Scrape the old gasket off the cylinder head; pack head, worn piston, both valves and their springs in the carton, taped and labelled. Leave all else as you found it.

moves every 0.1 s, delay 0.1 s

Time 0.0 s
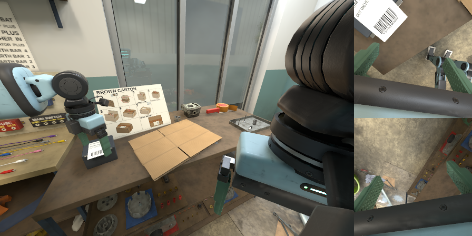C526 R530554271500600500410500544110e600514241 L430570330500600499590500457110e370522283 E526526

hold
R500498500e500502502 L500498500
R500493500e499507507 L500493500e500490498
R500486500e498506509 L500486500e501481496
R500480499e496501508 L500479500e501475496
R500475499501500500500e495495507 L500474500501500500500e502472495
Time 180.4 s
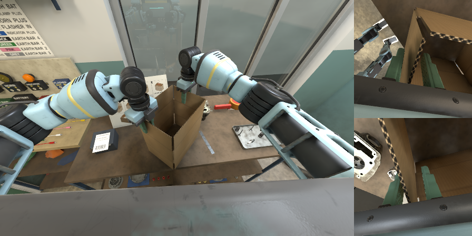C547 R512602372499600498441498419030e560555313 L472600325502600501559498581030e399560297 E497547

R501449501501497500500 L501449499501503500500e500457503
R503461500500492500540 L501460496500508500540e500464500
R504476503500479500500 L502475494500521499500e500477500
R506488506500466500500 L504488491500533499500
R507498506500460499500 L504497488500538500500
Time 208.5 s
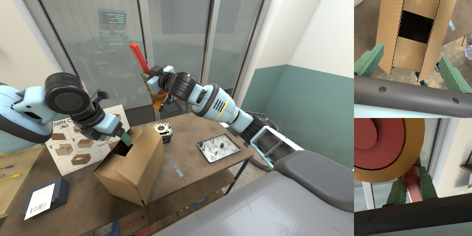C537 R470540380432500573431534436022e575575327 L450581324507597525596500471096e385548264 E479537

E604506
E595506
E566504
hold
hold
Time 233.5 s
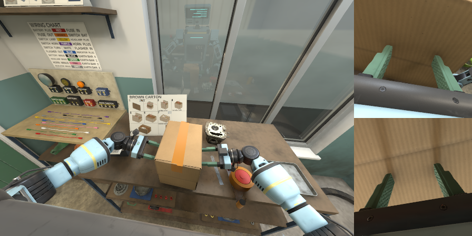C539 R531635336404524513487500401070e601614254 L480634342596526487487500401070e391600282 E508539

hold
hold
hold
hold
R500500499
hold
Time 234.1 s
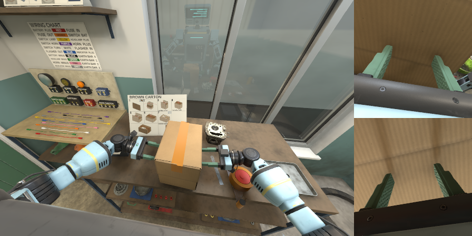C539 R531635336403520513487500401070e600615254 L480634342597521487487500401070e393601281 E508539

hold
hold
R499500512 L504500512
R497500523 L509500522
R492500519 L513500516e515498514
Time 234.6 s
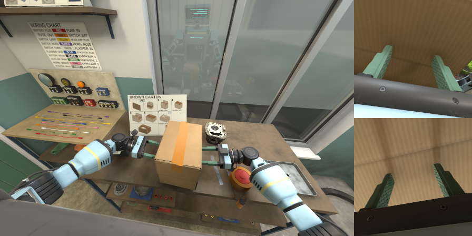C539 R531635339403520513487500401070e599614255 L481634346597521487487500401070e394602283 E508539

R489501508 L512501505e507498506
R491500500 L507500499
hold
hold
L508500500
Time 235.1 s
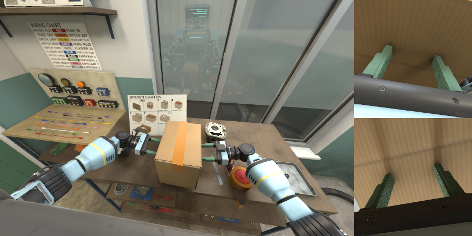C539 R529635343403521513486500401070e596613260 L483634348597521486486500401070e399601287 E508539

R492497499 L508497500499498499500
R492480498494500503500 L508479499493498498500
R491462497487500506500 L508462498486498497500
R491464494479500507500 L508463495478497498500
R490476490472500508500 L507476491471497500500e490490501
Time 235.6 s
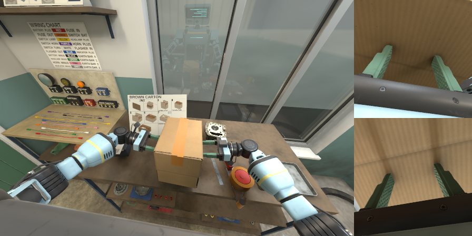C539 R529625342402517512486486402070e598612260 L483624348597517483486486402070e396599288 E508539

R490483489469500508500 L507483490468497501500e491491501
R490485489469500507500 L507485490468497501500e495498498
R490487490469500507500 L508488491468496501500e498503495
R490490491469501508500 L508491492467496502500e499506494
R490492493469502508500e503499498 L508494494467495502500e500508493
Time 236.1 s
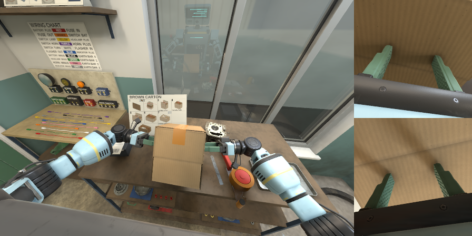C539 R529618338401510506489433427070e602610260 L483615343597509478489434426070e393596287 E508539

R490496495469503508500e504500497 L508498495467494502500e501511491
R491496497469503507500 L508500497468494502500e500509492
R491500497469503507500 L508503497468495503500e501509492
R491500498469504507500 L508504498468495503500e500508492
R491501498469503507500 L508505498468494504500e500508491
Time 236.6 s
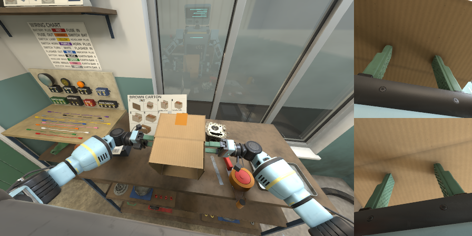C539 R528617336401503511495403477070e605609257 L483614342599500483496403476070e393600283 E508539

R491503498469503506500 L507507498468494505500
R492502499469504505500 L507507498468495506500e496502494
R492504499468504505500 L507510497468495507500e496501495
R492505499468504504500 L507511497469495508500e494498497
R492505500469505504500 L507511497469496508500e493494500
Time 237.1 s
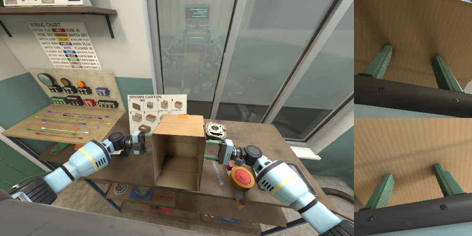C539 R528620336402504518503407536070e609608255 L483617342600501492504406535070e391602279 E508539

R492508500469505504500 L506513496468496507500e495493502
R493509500468504503500 L507514495468497507500e499497501
R493511501468504503500 L507514496469498507500e501498503
R493516500468503503500 L507519496469498508500
R492516501468503503500 L506519497469498508500
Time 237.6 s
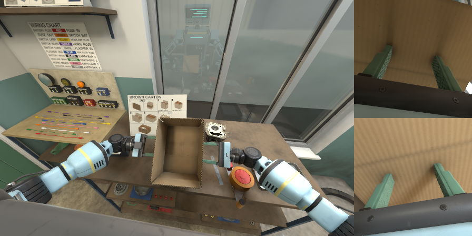C539 R528627336403514520508443582070e613603256 L483624342599512495511443581070e389600279 E508539

R492516501468503503500 L506519497469498507500
R492519500468503502500 L507521496469499506500
R493524500473503501500 L507524496474499506500
R493525501480503501500 L507526497480499505500
R492518500488502501500 L507518497489499503500
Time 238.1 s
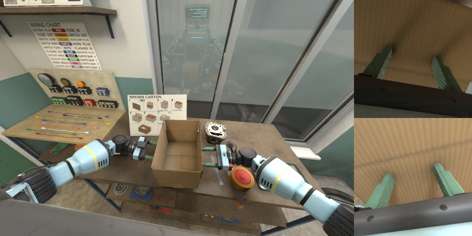C539 R528638336403522513511493599070e612601261 L482636342597522488513493599070e391598284 E508539

hold
hold
hold
hold
R492503500 L507504498499500499500
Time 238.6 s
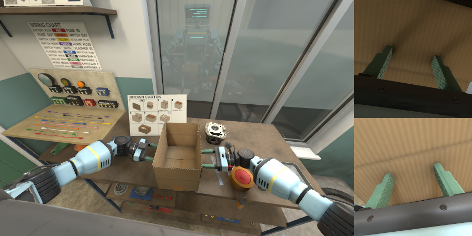C539 R528641336403523511512500599070e609602263 L482639342596523487513500599069e393598285 E508539

R492507500 L507508497
R493509500 L508509497
R493508501 L508508497
R493505500
L507503497
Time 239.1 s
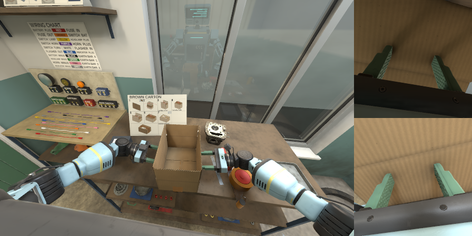C539 R529644336403523511511500599070e608603263 L482642342597522487514500599069e395600285 E508539

hold
R491499501
R492499501499502499500 L505503498501499502500
R495498499498503490500e514484503 L502502500502501511500
R498497496497505480500 L499501503503504520500
R498497493496510479500 L501499507505508521500e500472523
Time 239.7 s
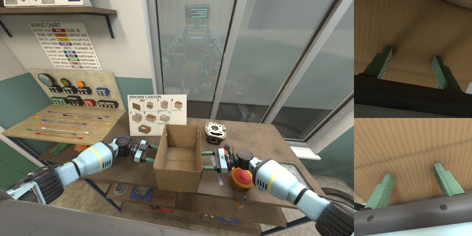C539 R529645336405529512513500599070e610601263 L482642342595528486515501599069e394598286 E508539

R497499489495514481500 L503499510505512519500
R498499487496513485500 L502499511504512516500
R499497490497511490500 L501498510503509512500
R500499490497509491500 L498499508502508510500
R506497490497507493500 L492498509502507508500
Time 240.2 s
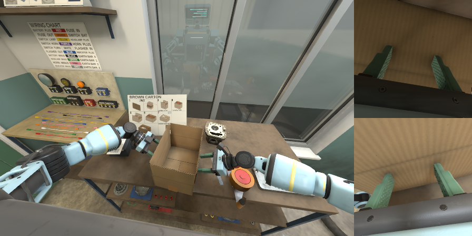C539 R529644331423559526532500595070e622581267 L482642347577558474533500595070e399587298 E508539

R519495488 L482496511
R524497488499501499500 L477497510
R514498493 L486497506
R503499498
hold
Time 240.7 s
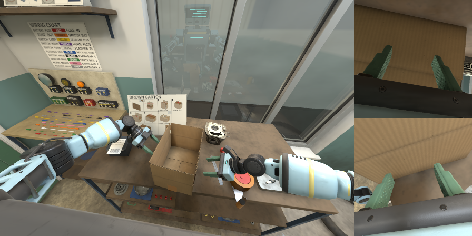C539 R536643326429564529538500593070e627572265 L474641352571564471538500592070e401584301 E508539

hold
R504480496499491493500e502480506 L496479501503500507500
R507459493497482485500 L492457503506500514500
R509449493497479482500 L489446505507500516500
R510454491497478482500 L489452503506501516500e489461506
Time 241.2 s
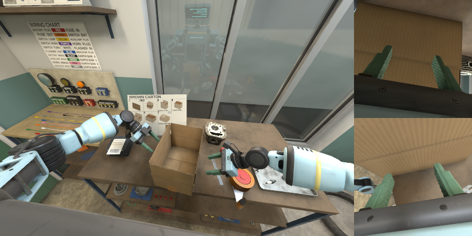C539 R538634324433572519526498597070e628564267 L473631353564572474538499592070e396577301 E508539

R518461493499476484500 L488458499508507514500
R526469494501473486460 L487465493509515511500
R538485495505469488460 L484478485510525508500
R548497497509466491460 L482485480511533505500
R553504497510464493473e509497488 L480490478512536503500
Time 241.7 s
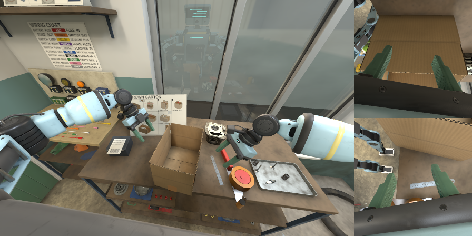C539 R550616321453588494478495597054e628551269 L465612350540589478557494582070e392561303 E508539

R554504498510464494500e508496489 L480490478512537503500
R555504499510464494500e508497489 L480490478511537503500
R555506498509464493500 L481491478511537504500
R555506499510465493500 L480490479512536504500e485489489
R555505500510465493500 L480489480512536503500e484488487
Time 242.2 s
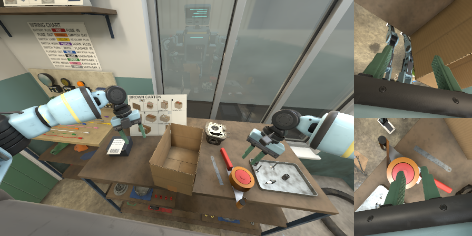C539 R579618320471594484421486560027e633550262 L454606338518596479596487524070e385557298 E508539

R555504500510464493500 L481490480511537503500e484491485
R554504500510464493500 L481491480511537503500
R554505501510464493500 L481490481512536503500
R554506501510464494500 L483491482511534503500
R554504501510464494500 L490493489507521502500
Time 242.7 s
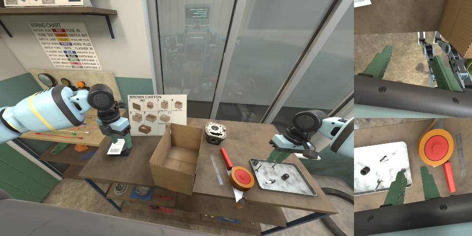C539 R609621320491599489401490496027e638551254 L443601328503600494589495455070e375553290 E508539

R550503501510467494500 L497498496502507501500
R531503501506479496500
R511501501
hold
L499500500
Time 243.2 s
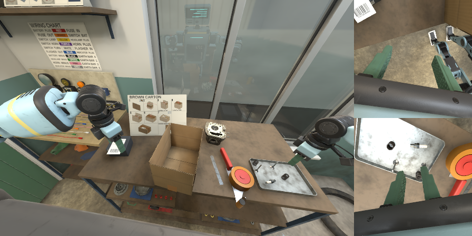C539 R629622321500600500413499451027e641551246 L440599326500600500579500439070e372552286 E508539

hold
hold
B500499503
B500497511
B499494523
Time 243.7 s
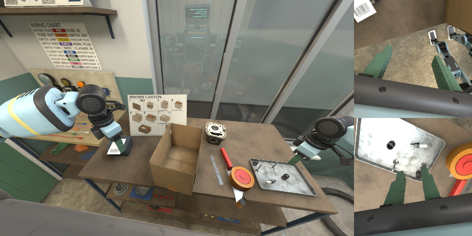C539 R629622321500600500412500452027e641551246 L440599326500600500579500439070e372552286 E508539

B498491536
B498488547
B498485556
B498483564
B498482570
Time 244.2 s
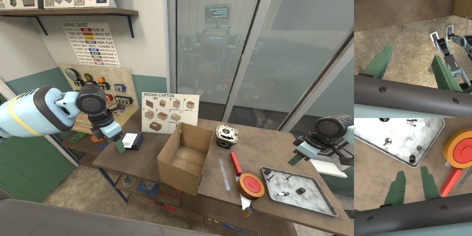C539 R629622321500600500412500452027e641551246 L440599326500600500579500439070e372552286 E508539

B498481575
B498480577
B498481576
B498481574
B498482570
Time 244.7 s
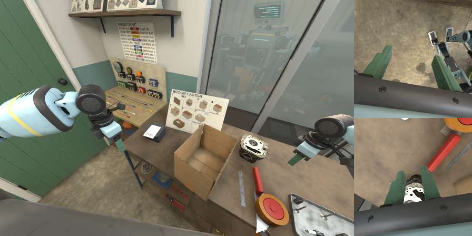C539 R629622321500600500412500452027e641551246 L440599326500600500579500439070e372552286 E508539

B498484564
B498486555
B498488546
B498491535
B499494524
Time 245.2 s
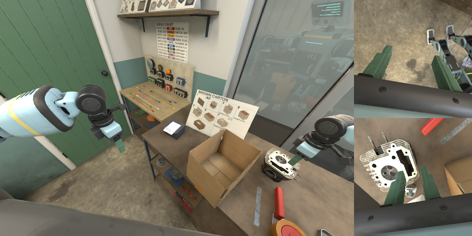C539 R629622321500600500412500452027e641551246 L440599326500600500579500439070e372552286 E508539

B500497512
hold
hold
hold
hold
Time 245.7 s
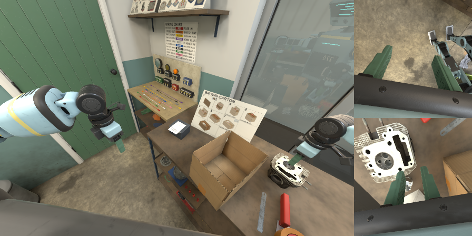C539 R629622321500600500412500452027e641551246 L440599325500600500579500439070e372552286 E508539

hold
hold
hold
E489501
E463502
E429504
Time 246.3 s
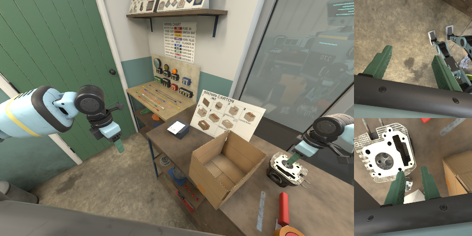C539 R627622324500600500413500450027e641551249 L438599324500600500581500441070e371552283 E506539

E399506
E381507
E382507
E399506
E433504
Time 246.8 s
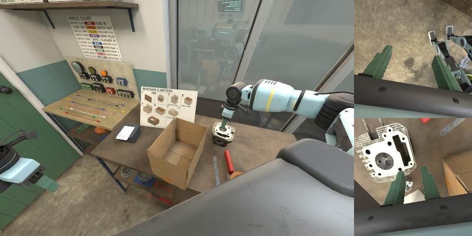C541 R559622376500600500452500412027e610551319 L397599278500600500600500491070e361551209 E475541

hold
hold
hold
hold
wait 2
R501514500
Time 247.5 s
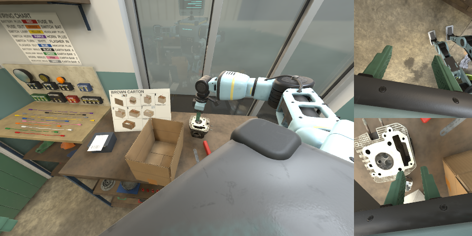C542 R533621384500600500468500405027e592550337 L391598260500600500600500509070e367551185 E465542

R501527500
R502533500
R502532501501501500500
R502531500
R501529499
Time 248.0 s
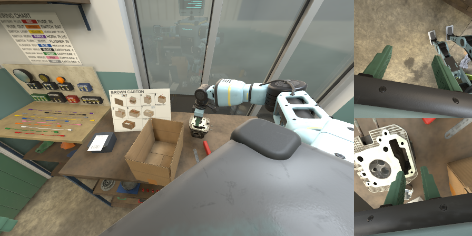C542 R533634384500600500468500405027e591555338 L391598260500600500600500509070e367551185 E465542

R501525500500500500500
R501521500
R500518500
R500517500e494504502
R500511500
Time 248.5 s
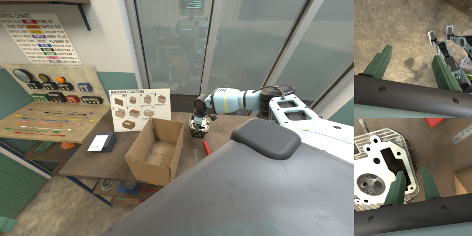C542 R534647384500600500467500405027e588560338 L391598260500600500600500509070e367551185 E465542

hold
hold
hold
R500500500500500500490
hold
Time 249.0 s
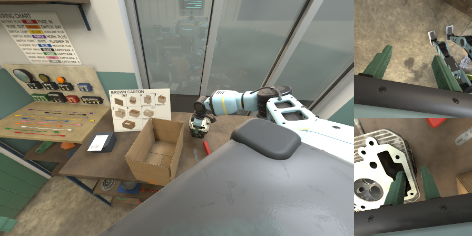C542 R534650384500600500467500405026e587560339 L390599260500600500600500509070e367551185 E465542

hold
hold
R500504500
R500511500
R500516500
R500517500
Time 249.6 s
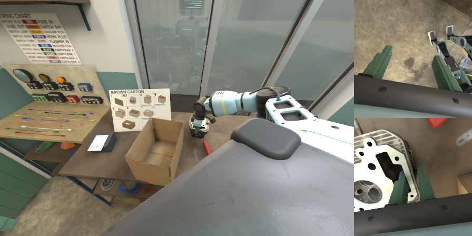C542 R534652384500600500467500405017e586561339 L390599260500600500600500509070e367551185 E465542

R500513500
hold
hold
R500500500500500500483
hold
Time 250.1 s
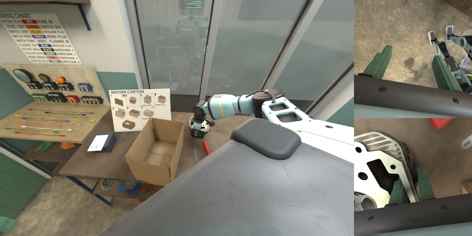C542 R534657384500600500467500405017e584564339 L390598260500600500600500509070e367551185 E465542

hold
hold
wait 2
R500491500
R500481500
R499473502
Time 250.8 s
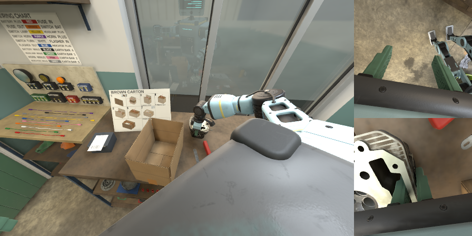C542 R534657383500600499468499405012e584564339 L391599260500600500600500509070e367551185 E465542

R499468503
R499459501
R500453501e512481497
R500451502e511480497
R500452501e510483497
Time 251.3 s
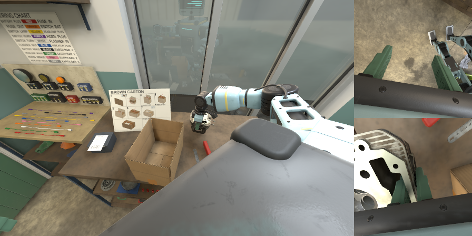C542 R534640383499600497467497406012e589557338 L390598260500600500600500509070e367551185 E465542

R500451501e509485497
R499449501e508485496
R500449501e506485497
R499450501e505486497
R499451500e504488498
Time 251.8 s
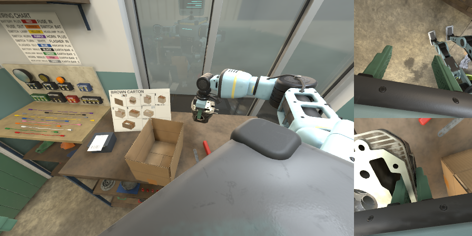C542 R534616383499600497467497406012e593549336 L390598260500600500600500509070e367551185 E465542

R498450500e503487498
R496455497e501488499
R492459494e498488500
R486467490e495490502
R480474486503499499500e493491503
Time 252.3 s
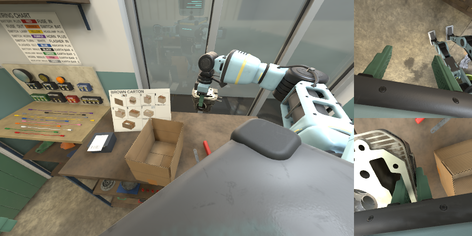C542 R532594382499600497467497406012e594543336 L391598259500600500600500509070e367551184 E465542

R473484480503498499500e490494505
R469489477503498499500e488494505
R466493474503498499500e484495507
R465495473e482495507
R464497472503498499500e479495508
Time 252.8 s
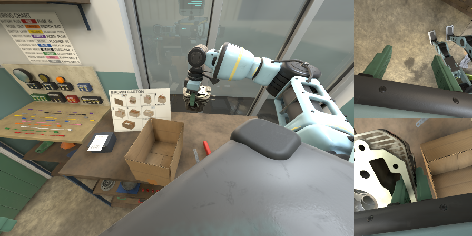C542 R518587371499600498469498405012e588540339 L390598260500600500600500509070e367551185 E465542

R463495472e477494508
R464497472503498499500e474495508
R464496473e472494508
R464496473503498499500e470493507
R465497472502498499500e468494506
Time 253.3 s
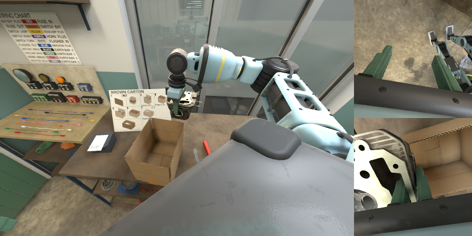C542 R498588356499600498471498404012e574538343 L390598260500600500600500509070e367551185 E465542

R465495472e467493504
R465496473503499499500e465493503
R464497473503498499500e462494502
R466496475e464494500
R480496484e477494499
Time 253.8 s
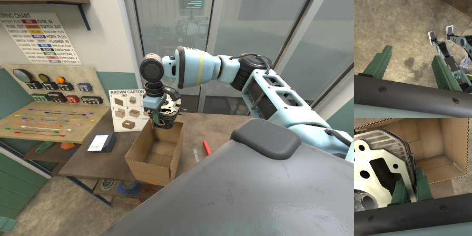C542 R479588341499600497474497404012e556537345 L390599260500600500600500509070e367551185 E465542

R494495495e492495499
Re499496500
hold
R501496501504499499500
R500495500505499499500
